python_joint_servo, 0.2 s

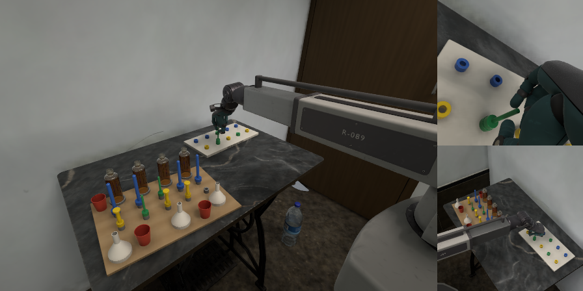R joints -6 87 191 -5 -53 9, 817 81 75, -5 -1 -100, 100 -2 -5, 5, tips 17 31 104, 18 64 105, 6 36 86, -8 31 78, -18 32 69. Torso joints 561. Base. Camera 14 493 499, 78 -40 -48, -45 -89 1
arm.servo_j([-0.103, 1.511, 0.191, -0.095, -0.924, 0.155])
arm.gripper.move(0.005)
arm.move_thumb(0.017, 0.031, 0.104)
arm.move_index(0.018, 0.064, 0.105)
arm.move_middle(0.006, 0.036, 0.086)
arm.move_ring(-0.008, 0.031, 0.078)
arm.move_little(-0.018, 0.032, 0.069)
torso.move(0.561)
base.move(0.000, 0.000, 0.000)

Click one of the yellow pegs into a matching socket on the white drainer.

arm.servo_j([-0.127, 1.562, 0.175, -0.110, -0.979, 0.203])
arm.gripper.move(0.012)
arm.move_thumb(0.017, 0.026, 0.104)
arm.move_index(0.017, 0.069, 0.105)
arm.move_ring(-0.009, 0.031, 0.077)
arm.move_little(-0.018, 0.033, 0.070)
